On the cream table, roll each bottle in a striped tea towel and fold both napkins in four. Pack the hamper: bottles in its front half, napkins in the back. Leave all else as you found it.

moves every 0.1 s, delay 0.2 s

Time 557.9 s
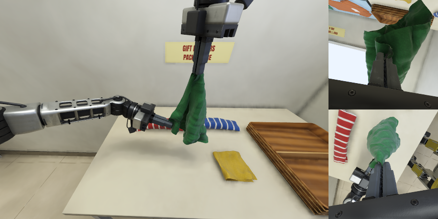C536 R523525324500600505554504416002e574476271 L508574325594526479521500598002e403543291 E500535

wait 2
R500500500500498500500 L498499500500499501500
R500501500500496500500 L497499500500499502500
R500501500500493500500 L496498500500499503500
R500501500501490500500 L494496500500498504500
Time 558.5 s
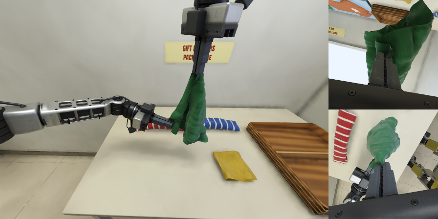C536 R523525324500600505556504417002e575477271 L508573325594527480521500598002e402542291 E500535

R500502500501487500500 L492495500501498505500
R500502500501485500500 L491495500501498506500
R500502500500485500500 L491494500501498506500
R501502500500485500500 L491494500501498506500
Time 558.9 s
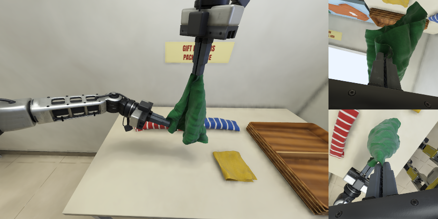C536 R523526324499600506569505428002e577478272 L505572325593533483518500598002e399537289 E500535

R500502500501484500500 L490495499500497506500
R500502500501484501500 L490495500501497506500
R500503500501485501500 L491494500501498506500
R500503500501485500500 L490494500501498507500
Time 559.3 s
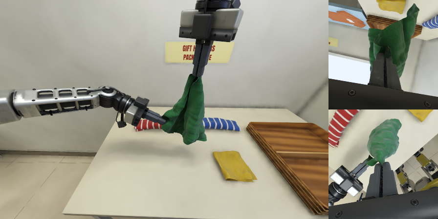C536 R523526324498600507584506447002e579480273 L500569325590542487514501599002e397531287 E500535

R500502500500484500500 L490495500501498507500
R500502500500484500500 L490495500500497506500
R500502500501485500500 L491494500500497506500
R500502500501485500500 L491494500501498506500e499481494
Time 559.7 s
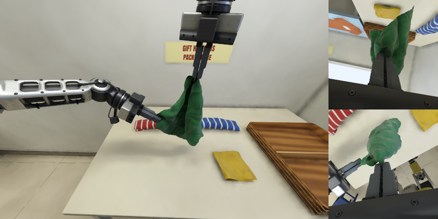C536 R523527324495600507595506468002e581482275 L496567325586551490511501599002e395524284 E500535

R500502500501484500500 L491494500501498507500e499482494
R500503500501484500500 L491494500501498507500e499486494
R500503500502485501500 L491494500501498506500e499487494
R500503500502485501500 L492494500501499506500
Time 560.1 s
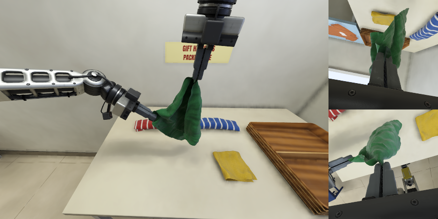C536 R523529324494600507599506492002e583484276 L492564325580559494507501600002e394517282 E500535

R501504500501484500500 L493493499501499507500
R501504500501484500500 L492494500501498507500
R500504500502485500500 L492493500501499506500
R500504500502485500500 L493493500501499506500
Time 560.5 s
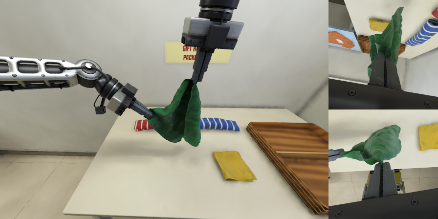C536 R524530324492599507598507516002e586487277 L488561325574567497504499600002e394511279 E500535

R500504500502485500500 L494493500501499507500
R501504500502485501500 L494493500501499507500
R501504500503485501500 L494493501501499507500
R500504500503484500500 L494493500501500507500
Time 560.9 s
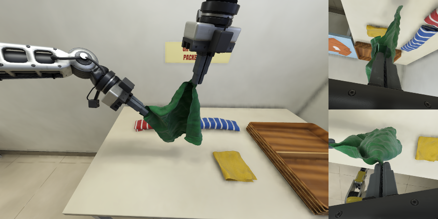C536 R524532324490599508592506538002e588489278 L485558325567574499503498600002e396506277 E500535

R500504501503484500500 L494492500501500506500
R500505500502485500500 L494492500501499506500
R500505500502485501500e505504500 L494493501501499507500
R501505500503485501500 L494493501501500507500
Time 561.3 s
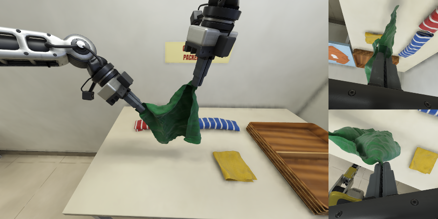C536 R524534324487599510580505560002e590492280 L482555325560580501502497600002e397502276 E500535

R501505500503485501500 L494492500501500507500
R500505500503485501500 L494492500501499507500
R500505500503485500500 L494493500501499507500
R501505500503485500500 L494493500501499506500
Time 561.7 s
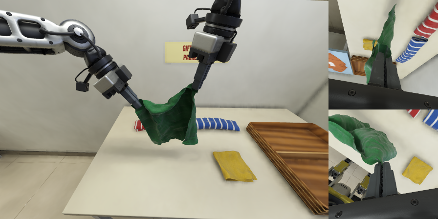C536 R524536324483598510564503577002e593495280 L480552325551586503502496600002e400497275 E500535

R501505500503485501500 L494492501501499506500
R500505500503485501500 L494492500501500507500e507488496
R500505500503485501500 L494492500501500507500e508488495
R501505499503485501500 L493492500501500507500
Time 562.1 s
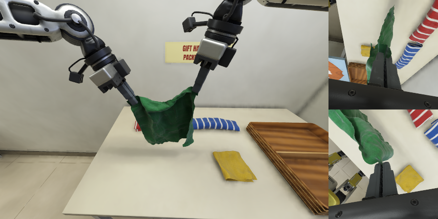C536 R524538324480597511545499589002e595498280 L477548326542591505501494600002e402493273 E500535

R501505499503484500500 L494492500501499506500
R501505500503485500500 L494492501501499506500
R500505500503487501500 L494494501501500506500
R500504500502489501500 L496495500501500505500
